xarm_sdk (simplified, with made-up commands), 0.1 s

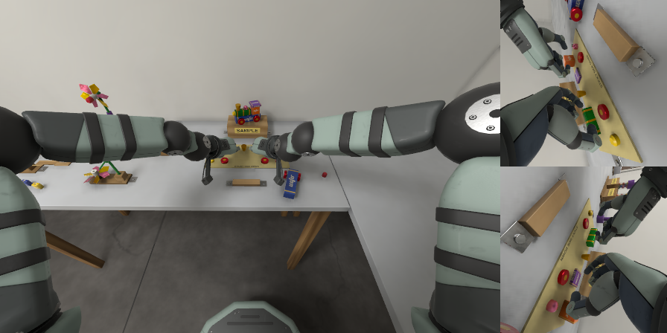R 598 -56 40, 55 -29 -79, 47 88 0, 23, tips 13 14 91, 14 64 92, 5 36 62, -8 34 55. L 599 90 38, 54 29 -79, -46 89 1, 23, tips 14 -14 91, 14 -64 91, 6 -36 62, -8 -34 55. Base. Head 0 47. Camera 134 0 473, 68 0 -73, 0 -100 0
right.set_servo_cartesian([597.9, -56.0, 39.9, 179.8, 38.2, 151.7])
right.set_gripper_position(247)
right.move_thumb(12.7, 14.2, 91.0)
right.move_index(13.6, 64.0, 91.9)
right.move_middle(5.5, 36.5, 62.3)
right.move_ring(-8.4, 33.9, 55.1)
left.set_servo_cartesian([598.7, 89.9, 38.3, 179.2, 37.8, -152.8])
left.set_gripper_position(243)
left.move_thumb(13.8, -14.4, 90.7)
left.move_index(13.8, -63.8, 91.3)
left.move_middle(5.6, -36.3, 61.8)
left.move_ring(-8.1, -33.9, 55.3)
base.move(0.0, 0.0, 0.0)
head.move(-0.2, 46.8)

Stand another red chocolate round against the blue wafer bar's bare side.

right.set_servo_cartesian([597.7, -56.8, 23.2, 179.7, 38.2, 151.5])
right.set_gripper_position(249)
right.move_thumb(13.2, 13.6, 91.0)
right.move_index(13.6, 63.8, 91.9)
right.move_middle(5.5, 36.5, 61.6)
right.move_ring(-8.4, 33.8, 54.7)
left.set_servo_cartesian([598.5, 90.1, 22.7, 179.2, 37.8, -152.8])
left.move_thumb(13.3, -13.6, 90.6)
left.move_index(13.8, -63.7, 91.3)
left.move_middle(5.6, -36.4, 61.9)
left.move_ring(-8.1, -34.0, 54.6)
